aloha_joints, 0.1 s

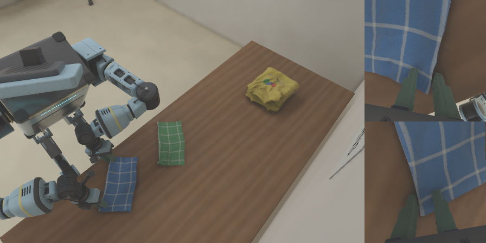R joints 105 39 -76 106 71 -74 -66, 558 -117 800, 26 29 -92, 71 59 38, 22. L joints 122 13 -99 119 -108 99 58, 415 39 799, 30 20 -93, -69 -63 -36, 22. Torso joints 314. Base. Camera 1048 -199 1903, -40 46 -79, 72 69 4
[2.138, 0.221, -1.732, 2.073, -1.893, 1.721, 1.014, 0.20, 1.832, 0.683, -1.328, 1.844, 1.231, -1.292, -1.147, 0.20, 0.314, 0.000, 0.000, 0.000]

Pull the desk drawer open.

[2.138, 0.203, -1.726, 2.076, -1.885, 1.732, 1.032, 0.23, 1.831, 0.701, -1.325, 1.869, 1.233, -1.296, -1.141, 0.24, 0.314, 0.000, 0.000, 0.000]
